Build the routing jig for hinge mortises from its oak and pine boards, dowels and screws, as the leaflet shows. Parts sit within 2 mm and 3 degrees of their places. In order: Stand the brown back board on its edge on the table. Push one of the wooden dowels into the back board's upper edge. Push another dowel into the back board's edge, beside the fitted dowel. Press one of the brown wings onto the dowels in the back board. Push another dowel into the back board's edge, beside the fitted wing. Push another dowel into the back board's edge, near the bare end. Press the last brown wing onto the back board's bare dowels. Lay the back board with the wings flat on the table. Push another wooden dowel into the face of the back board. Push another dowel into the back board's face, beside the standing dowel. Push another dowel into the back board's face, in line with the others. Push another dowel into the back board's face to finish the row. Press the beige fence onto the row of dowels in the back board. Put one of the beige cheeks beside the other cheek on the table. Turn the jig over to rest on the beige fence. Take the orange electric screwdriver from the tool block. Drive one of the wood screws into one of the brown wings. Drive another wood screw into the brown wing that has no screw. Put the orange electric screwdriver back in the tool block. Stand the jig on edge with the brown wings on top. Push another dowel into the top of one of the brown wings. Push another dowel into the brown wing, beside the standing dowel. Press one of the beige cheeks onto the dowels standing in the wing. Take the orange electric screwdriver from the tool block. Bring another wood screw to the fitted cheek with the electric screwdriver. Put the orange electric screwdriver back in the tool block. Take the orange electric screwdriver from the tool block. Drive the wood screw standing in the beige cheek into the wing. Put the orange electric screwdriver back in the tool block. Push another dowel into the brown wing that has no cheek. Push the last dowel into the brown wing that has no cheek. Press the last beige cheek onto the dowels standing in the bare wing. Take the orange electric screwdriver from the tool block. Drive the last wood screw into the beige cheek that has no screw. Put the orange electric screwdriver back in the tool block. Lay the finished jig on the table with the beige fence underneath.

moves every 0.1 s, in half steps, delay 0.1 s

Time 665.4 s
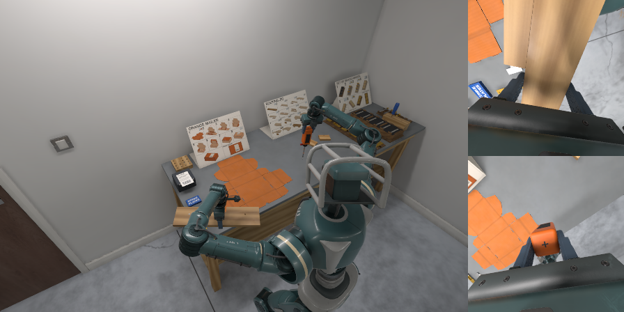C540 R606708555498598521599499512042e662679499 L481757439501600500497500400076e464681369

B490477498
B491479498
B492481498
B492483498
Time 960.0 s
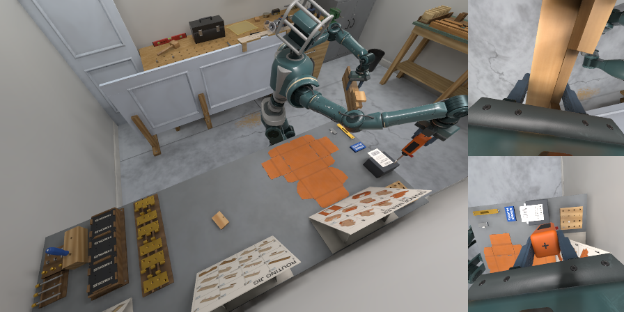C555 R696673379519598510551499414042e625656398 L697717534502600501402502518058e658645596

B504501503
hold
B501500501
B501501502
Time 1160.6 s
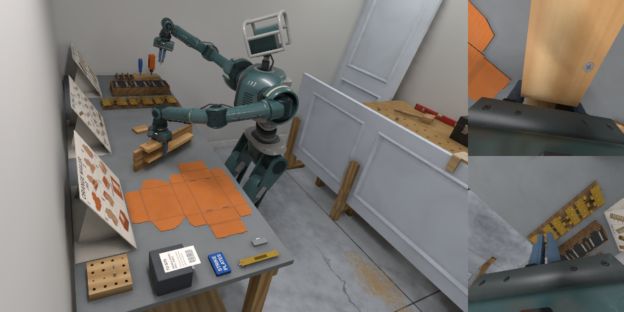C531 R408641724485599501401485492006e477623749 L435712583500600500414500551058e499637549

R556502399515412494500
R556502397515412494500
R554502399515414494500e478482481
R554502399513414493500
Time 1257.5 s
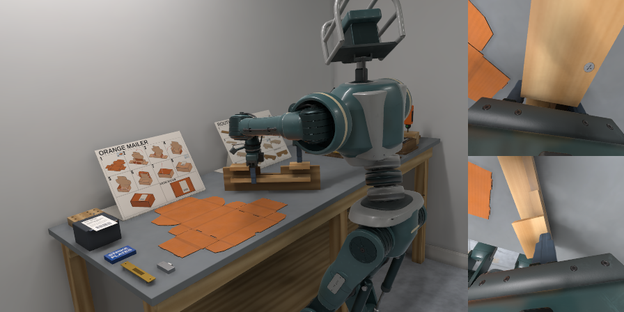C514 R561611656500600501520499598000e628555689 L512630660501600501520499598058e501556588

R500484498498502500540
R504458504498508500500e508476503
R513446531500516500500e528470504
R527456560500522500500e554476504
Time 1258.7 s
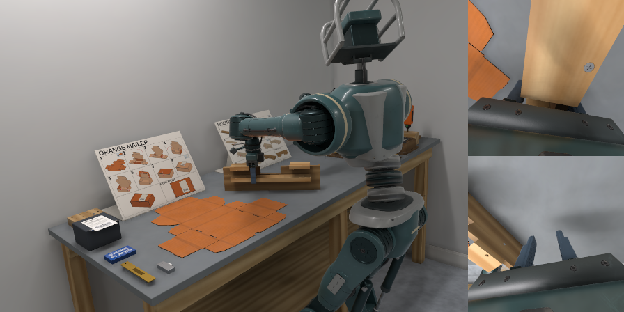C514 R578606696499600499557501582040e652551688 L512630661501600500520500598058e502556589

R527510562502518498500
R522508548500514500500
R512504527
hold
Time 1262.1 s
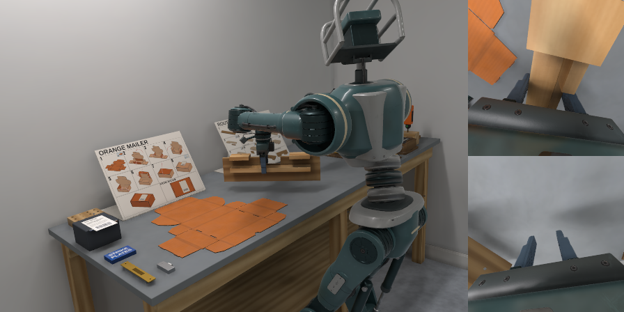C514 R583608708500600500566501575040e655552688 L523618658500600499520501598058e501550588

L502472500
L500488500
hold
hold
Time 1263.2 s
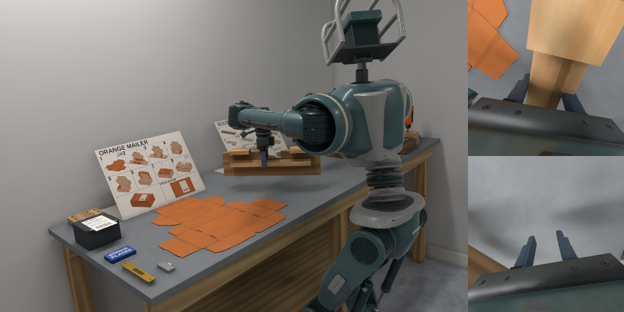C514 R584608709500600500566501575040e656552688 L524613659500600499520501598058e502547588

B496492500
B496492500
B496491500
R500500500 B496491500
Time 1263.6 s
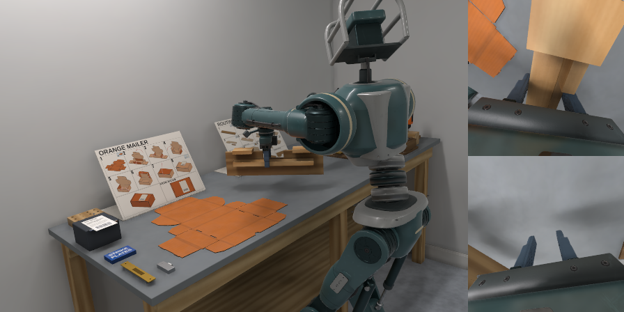C514 R587608710500600500566501575040e660552689 L527613660500600499520501598058e505547590

B496490500
B496490500
B496491500
B496492500
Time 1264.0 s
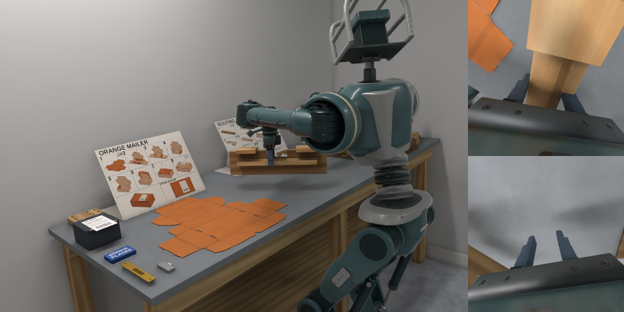C514 R592608712500600500566501575040e664552691 L532613662500600499520501598058e509547591

B496492500
B496493500
B497494500
B498495500
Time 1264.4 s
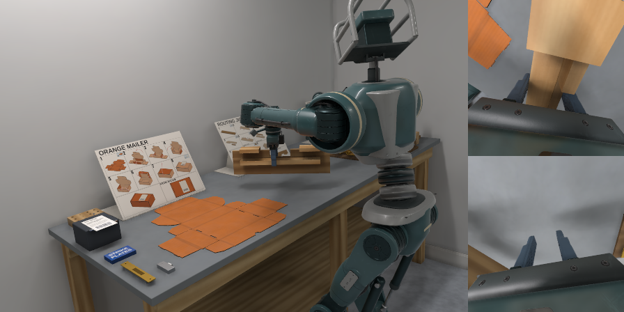C514 R595608713500600500566501575040e667552692 L535613663500600499520501598058e513547592

hold
B499498500
hold
B499499500
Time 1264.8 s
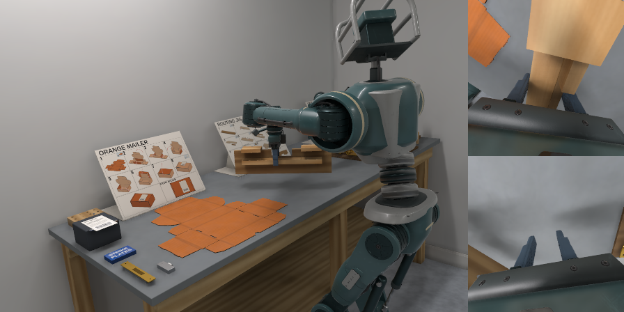C514 R597608714500600499566501575040e669552692 L537613664500600499520501598058e514547593

B499498500
B499496500
B498494500
B497493500
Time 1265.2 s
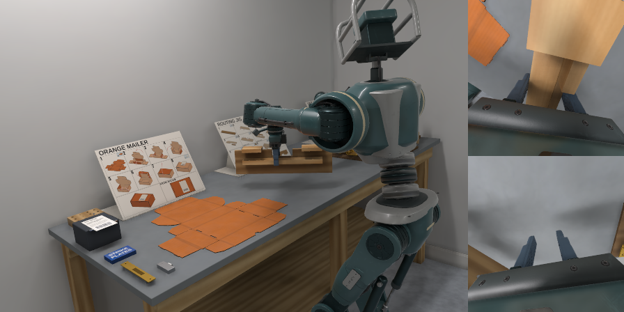C514 R598608714500600500566500575040e670552693 L538613664500600499520501598058e515547593

B496492500
B496491500
B496491499
B496491499
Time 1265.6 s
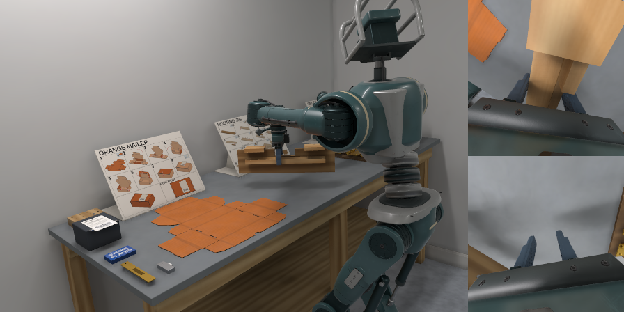C514 R601608715500600500566500575040e673552694 L541613665500600499520501598058e518547595

B496490500
B495490501
B495491500
B496492500
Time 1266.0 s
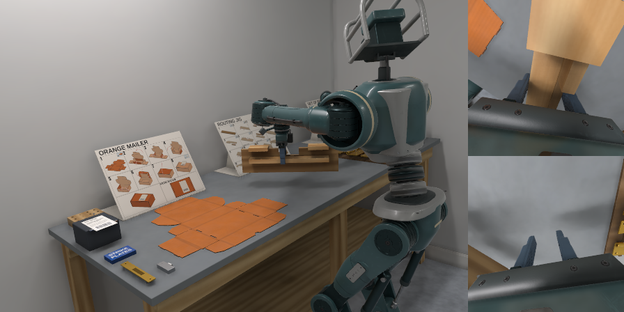C514 R605608717500600500566501575040e677552696 L545613667500600499520501598058e523547596

B497492500
B497493500
B497494500
B498496500
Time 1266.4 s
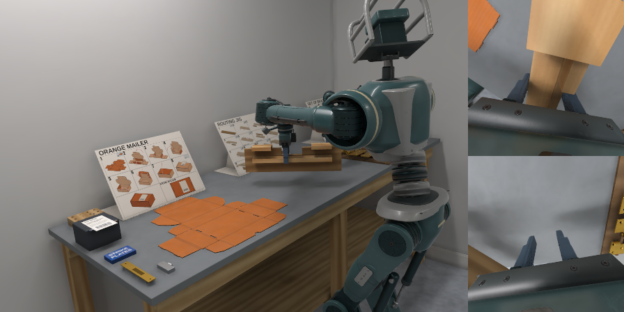C514 R609608718500600499566501575040e681552697 L549613668500600499520501598058e526547598

B499497500
hold
hold
B499498500
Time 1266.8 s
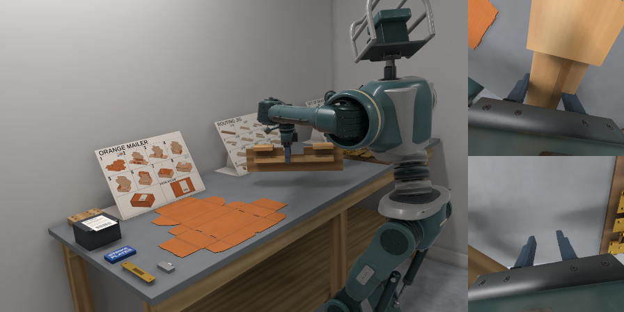C514 R610608719500600500566501575040e682552697 L550613669500600499520501598058e528547598

B498497500
B498495500
B498494500
B497493500
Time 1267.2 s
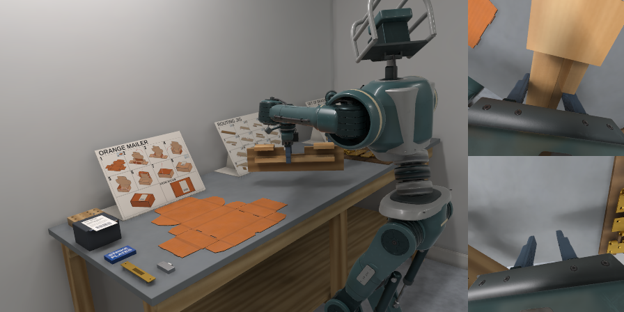C514 R611608719500600500566501575040e683552698 L551613669500600499520501598058e529547599

B496492500
B496492500
B496491500
B496491500
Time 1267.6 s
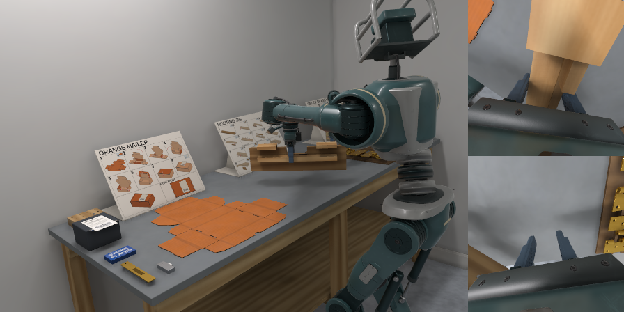C514 R615608720500600500566501575040e687552699 L555613670500600499520501598058e532547600

B496490500
B496490499
B496491499
B496492500
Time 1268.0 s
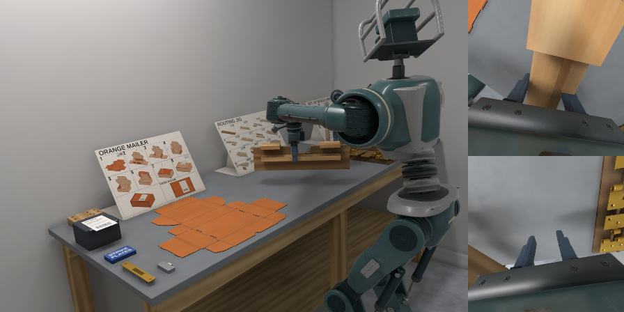C514 R619608722500600500566501575040e691552701 L559613672500600499520501598058e536547602

B496493500
B497493500
B498494500
B498496500
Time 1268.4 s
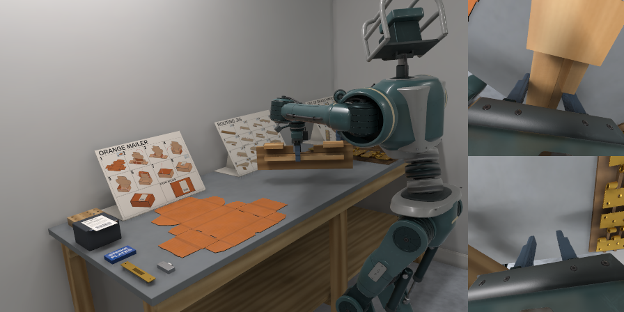C514 R622608723500600500566501575040e694552702 L562613673500600499520501598058e540547603

B499498500
hold
B499499500
B499498500
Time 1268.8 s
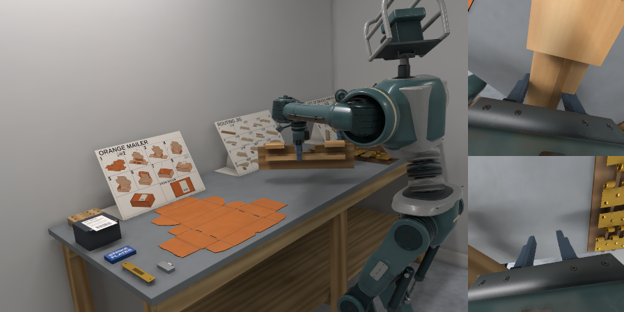C514 R623608723500600500566501575040e696552702 L563613673500600499520501598058e541547603

B498496500
B498494500
B497493500
B496492500
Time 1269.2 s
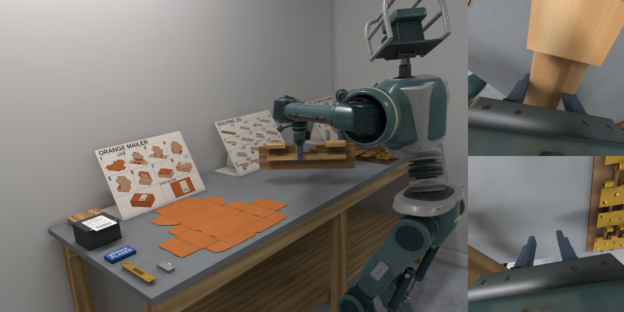C514 R625608724500600500566500575040e697552703 L565613674500600499520501598058e542547604

B496491500
B496490500
B496490500
B496491500
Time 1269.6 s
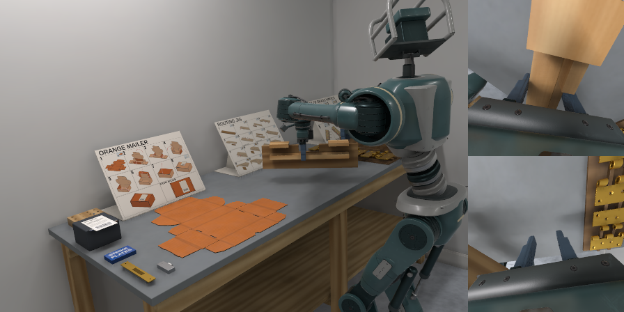C514 R629608725500600500566500575040e701552704 L569613676500600499520501598058e546547605

B496492500
B496493500
B497493500
B498494500
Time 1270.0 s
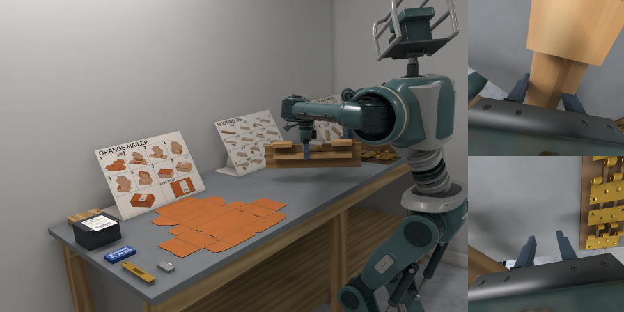C514 R632608727500600500566501575040e705552706 L572613677500600499520501598058e550547607

B498496500
hold
hold
B501499500
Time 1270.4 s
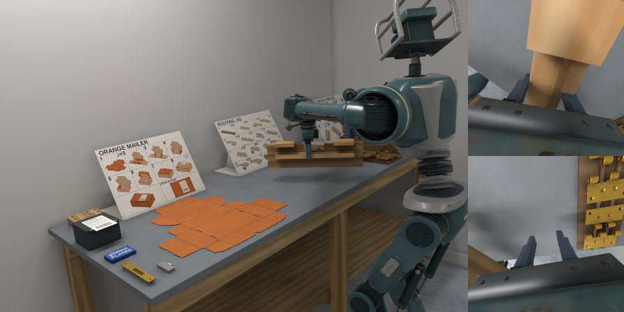C514 R634608727500600500566501575040e706552706 L574613678500600499520501598058e552547607

B501497500
B501495500
B501493500
B501492500
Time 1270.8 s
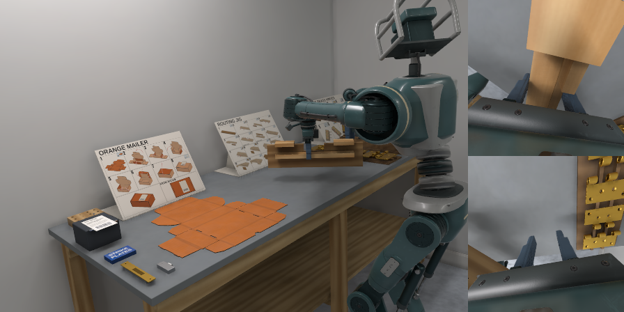C514 R635608728500600500566501575040e707552707 L575613678500600499520501598058e552547608

B501491500
B501490500
B501490500
B501490500
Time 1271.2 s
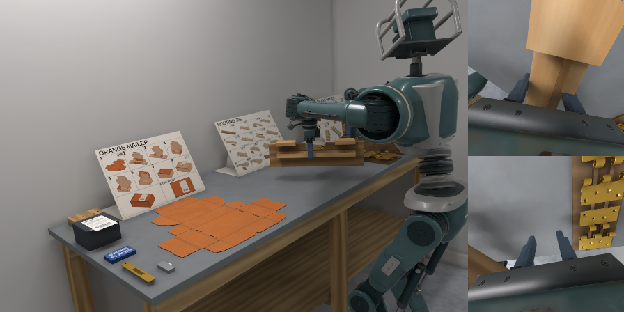C514 R637608731500600500566500575040e709552710 L577613681500600499520501598058e554547611

B502490500
B502490500
B502490500
B501491500
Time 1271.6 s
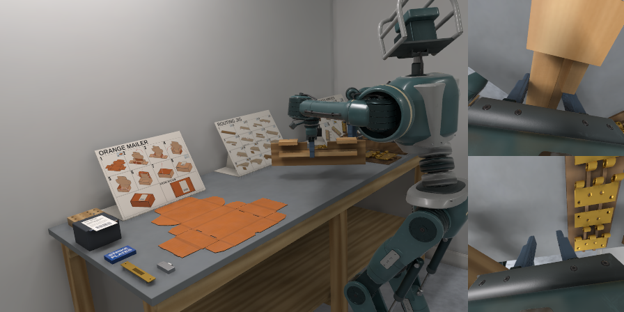C514 R640608735500600500566501575040e712552714 L580613685500600499520501598058e557547615

B501492500
B501494500
B501495500
hold
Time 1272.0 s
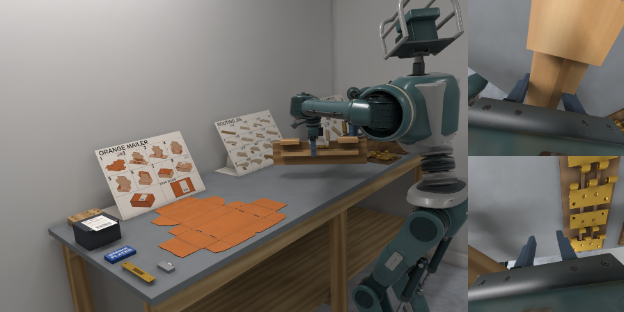C514 R642608737500600500566501575040e714552716 L582613687500600499520501598058e559547617

hold
B500499500
B500498500
B500496500
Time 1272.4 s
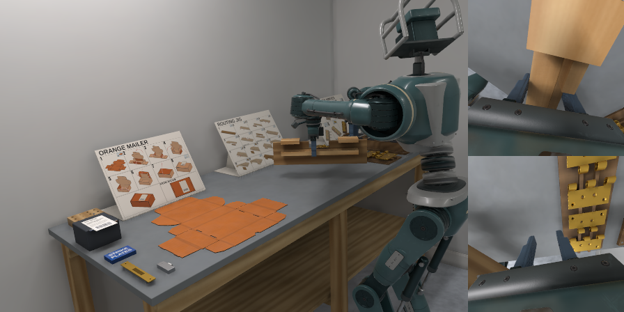C514 R642608738500600500566500575040e714552717 L582613688500600499520501598058e560547618

B501495500
B501493500
B501492500
B501491500
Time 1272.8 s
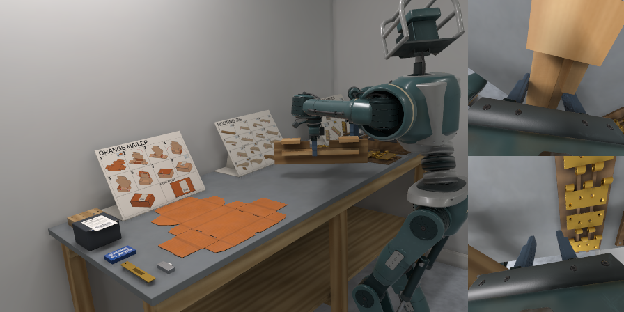C514 R644608740500600500566500575040e716552719 L583613690500600499520501598058e561547620

B502491500
B502490500
B501490500
B501489500
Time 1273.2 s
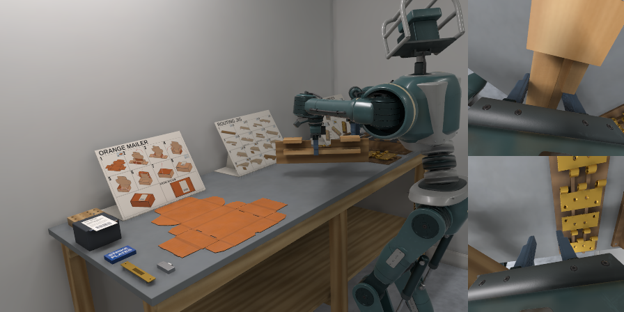C514 R646608742500600500566501575040e718552722 L586613693500600499520501598058e563547623

B501490500
B502491500
B502492500
B501492500
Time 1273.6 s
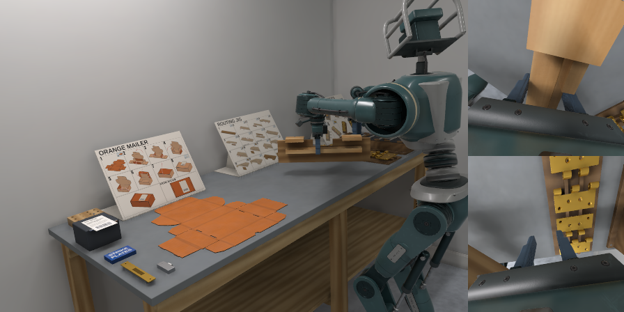C514 R649608746500600500566501575040e721552725 L589613696500600499520501598058e566547626

B500493500
B500495500
hold
B501499500
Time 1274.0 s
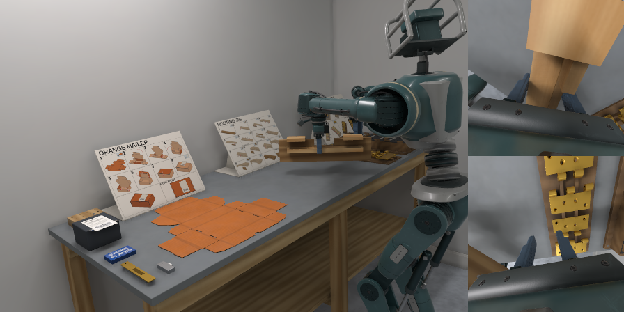C514 R651608749500600500566501575040e723552727 L591613699500600499520501598058e568547628

hold
B500498500
B500496500
B501494500
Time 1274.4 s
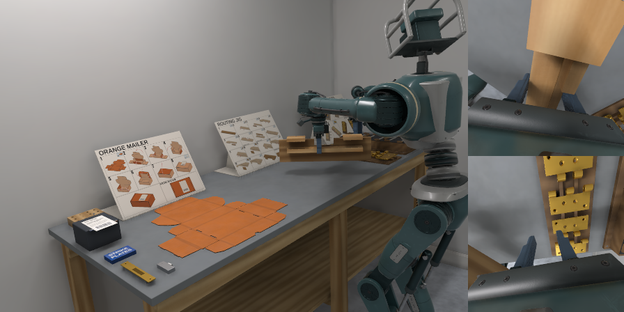C514 R651608749500600500566501575040e723552728 L590613699500600499520501598058e568547629

B501493500
B501492500
B501491500
B502490500
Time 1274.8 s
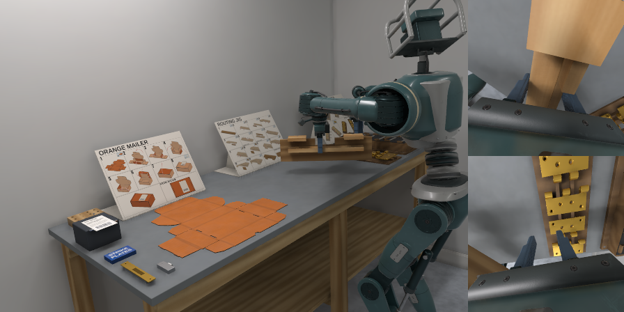C514 R652608751500600500566501575040e724552730 L592613701500600499520501598058e570547631

B502490500
B502490500
B501490500
B501490500
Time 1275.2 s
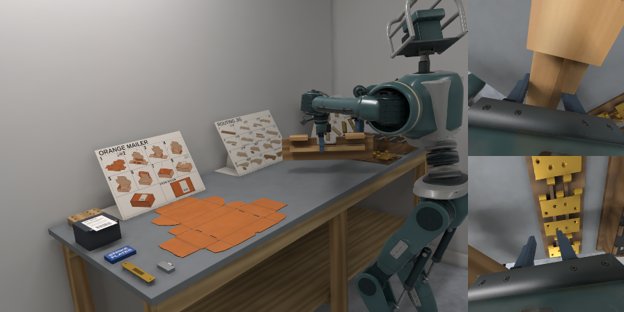C514 R655608755500600500566501575040e727552734 L595613705500600499520501598058e572547634

B501491500
B501492500
B501493500
B501494500
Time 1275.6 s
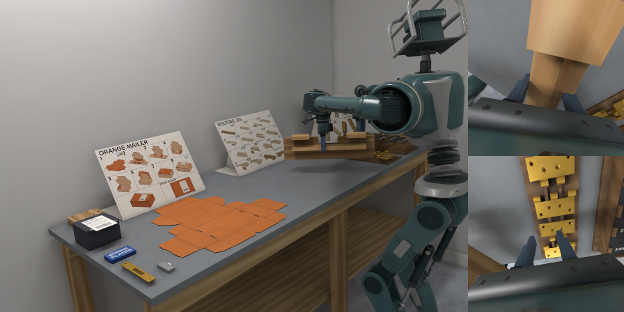C514 R657608758500600500566501575040e729552737 L597613708500600499520501598058e575547638

B501495500
hold
hold
B500499500
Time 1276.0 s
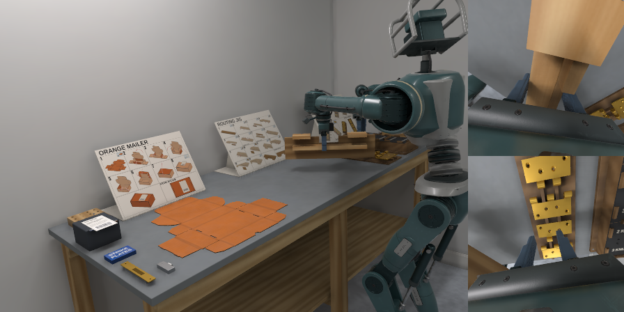C514 R659608760500600499566501575040e731552738 L599613710500600499520501598058e576547639

B500497500
B501494500
B501493500
B501492500
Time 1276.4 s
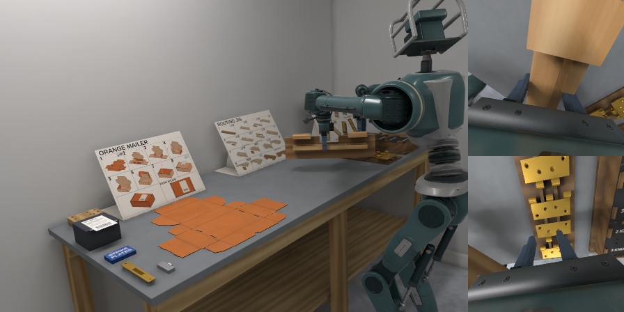C514 R659608760500600500566500575040e731552739 L599613710500600499520501598058e576547640

B501491500
B502490500
B502490500
B502490500
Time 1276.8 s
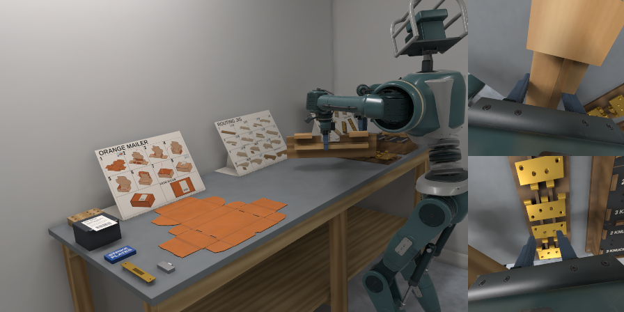C514 R662608763500600500566501575040e734552742 L601613713500600499520501598058e579547643

B501491500
B501493500
B501495500
B500497500
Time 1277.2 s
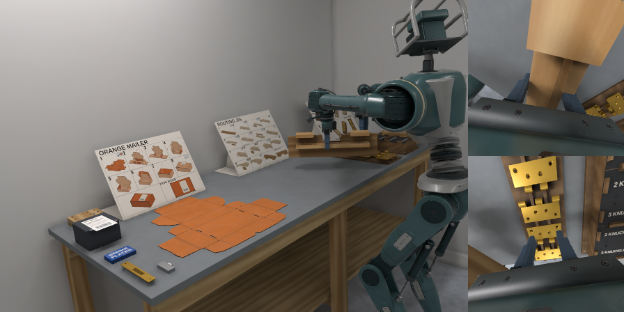C514 R664608766500600499566501575040e736552745 L604613717500600499520501598058e581547646

hold
hold
hold
hold
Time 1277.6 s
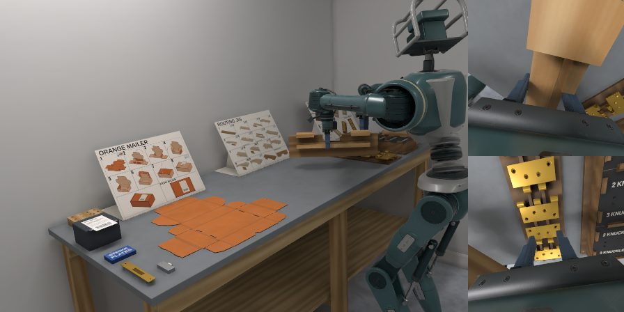C514 R664608767500600500566501575040e736552746 L604613717500600499520501598058e582547647

hold
hold
L500500500500500500500
R502500500500502500526
R506496502500512500500
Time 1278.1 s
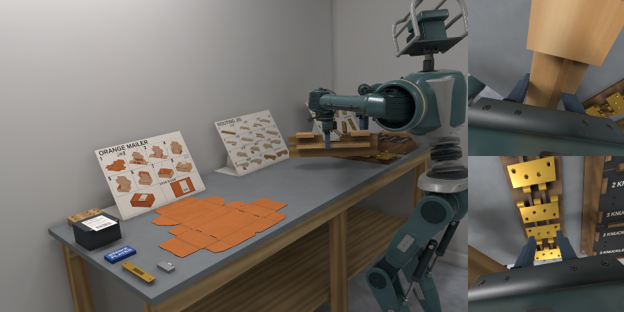C514 R664608767500600500566501575040e736552746 L604613717500600499520501598058e582547647

R511494507500526500500
R519490512502540502500 L502494498
R525486514502552502500
R531482517502566502500
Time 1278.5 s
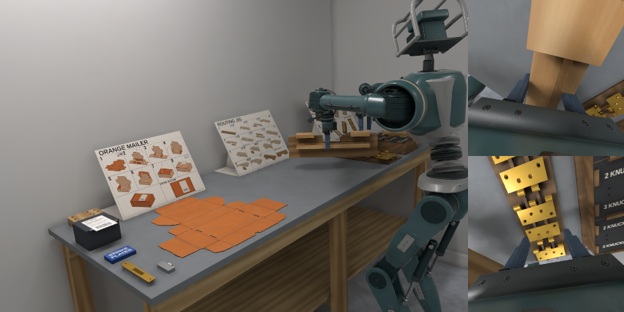C514 R666607768499600500578501563066e738552745 L604614717499600499520501598058e582547647

R536480521502580502500
R540480523502588504500
R544478526500592504500
R544478526500594504500
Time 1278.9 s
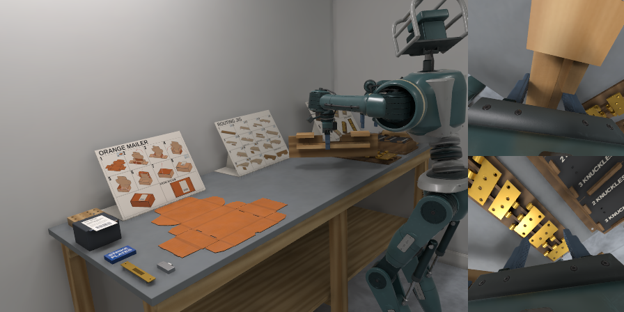C514 R674603773498600502599502512066e744551743 L604614717499600499520501598058e582547647

R544478526500596504500
R544478526500594506500
R544478526500594506500
R544478526500594504500
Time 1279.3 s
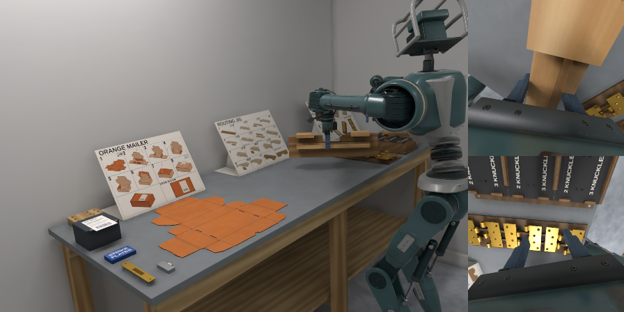C514 R683598778496600503584505446066e750550741 L604614717499600499520501598058e582547647

R544476526500596506500e523490490
R544478526498596506500e521490490
R544478526497596508500e517494487
R542478526497594508500e515498489
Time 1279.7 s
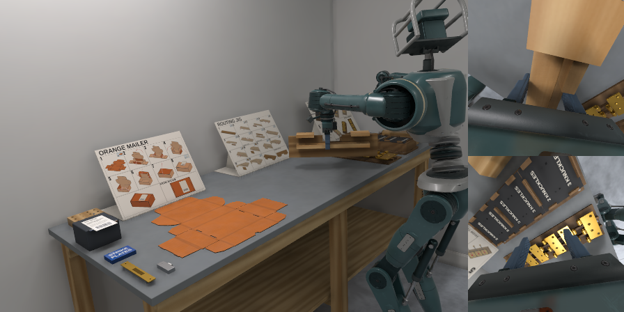C514 R692593784495600504530506405066e755549738 L604614717499600499520501598058e582546647

R544476526497594508500e515498489
R544478524495594508500e513496491
R544478524495594508500e511494489
R544478526495596508500
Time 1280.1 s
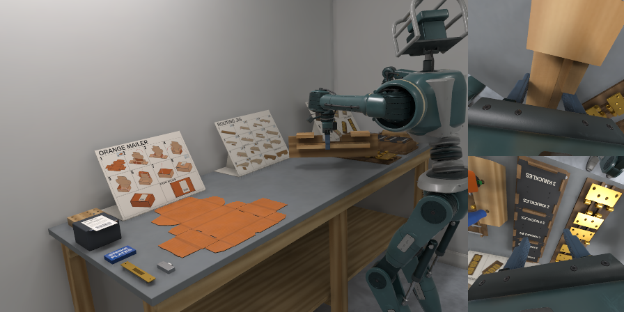C514 R701589790493600506462502408066e759548736 L604614717499600499520501598058e582547647

R544478526495596508500
R544478526495594508500
R544478526495594510500
R544478526495594510500
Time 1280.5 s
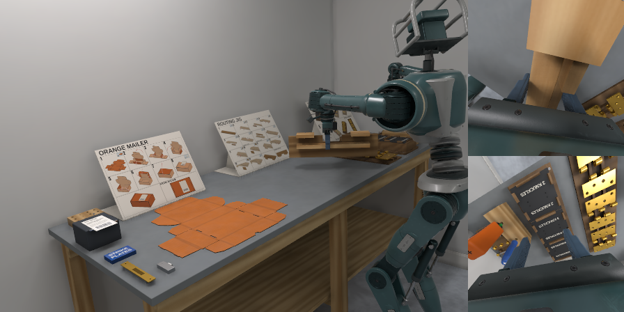C514 R710584795491599507412495453066e761547735 L604614717499600499520501598058e582547647

R542478526493594509500
R542478524493594509500
R544476526493594511500
R544476526493594511500
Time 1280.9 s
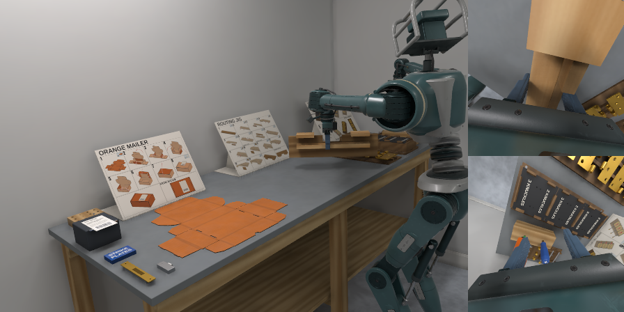C514 R719580801489599509403488521066e761547734 L604614717499600499520501598058e582547647

R544478526493594511500
R542478526491594511500
R542478526491594511500
R542478524491594511500
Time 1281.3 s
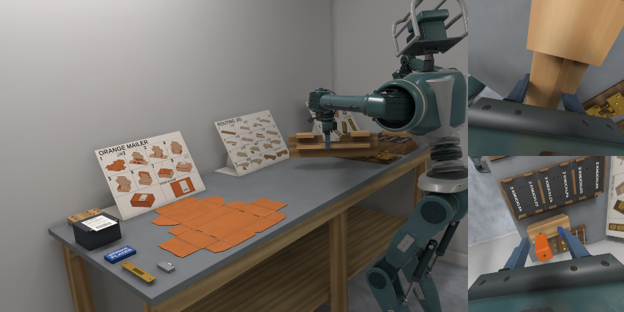C514 R728575807487599510440484578066e760546735 L604614717499600499520501598058e582547647

R544478526491594513500
R544482526491592513500e483484511
R544488526491590513500e485486507
R536504521491582511500e490492505
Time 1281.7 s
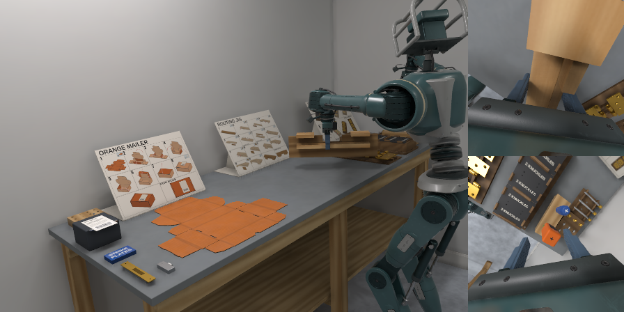C514 R737571812485598512504488599066e757544737 L604614717499600499520501598058e582547647

R527518514491570511500
R515526509493558507500
R508526503496546506500
R502526500498530504500
